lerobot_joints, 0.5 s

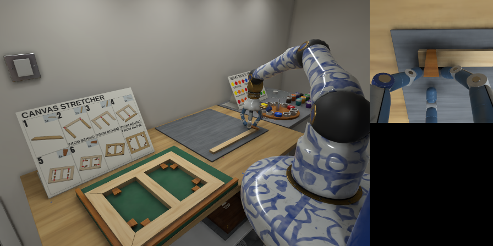R joints 61 71 40 63 -44 59 -78, 516 -398 829, 3 0 -100, 52 85 1, 35, tips 0 -25 147, 22 13 147, -22 13 147. Torso joints 571. Base. Camera -52 533 1325, 69 -59 -42, -66 -75 -2
{"j1.pos": 60.9, "j2.pos": 70.8, "j3.pos": 40.5, "j4.pos": 62.6, "j5.pos": -44.0, "j6.pos": 59.4, "j7.pos": -78.4, "grip.pos": 24, "thumb_x.pos": 0.0, "thumb_y.pos": -25.2, "thumb_z.pos": 146.8, "index_x.pos": 22.2, "index_y.pos": 13.1, "index_z.pos": 147.0, "middle_x.pos": -21.7, "middle_y.pos": 12.8, "middle_z.pos": 146.6, "t1.pos": 570.8, "forward.pos": 0.0, "left.pos": 0.0, "turn_left.pos": 0.0}

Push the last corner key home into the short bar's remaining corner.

{"j1.pos": 61.0, "j2.pos": 70.8, "j3.pos": 40.5, "j4.pos": 62.6, "j5.pos": -44.0, "j6.pos": 59.5, "j7.pos": -78.4, "grip.pos": 15, "thumb_x.pos": 0.0, "thumb_y.pos": -20.8, "thumb_z.pos": 146.9, "index_x.pos": 18.3, "index_y.pos": 10.5, "index_z.pos": 147.2, "middle_x.pos": -12.9, "middle_y.pos": 7.6, "middle_z.pos": 146.8, "t1.pos": 570.8, "forward.pos": 0.1, "left.pos": 0.0, "turn_left.pos": 0.0}
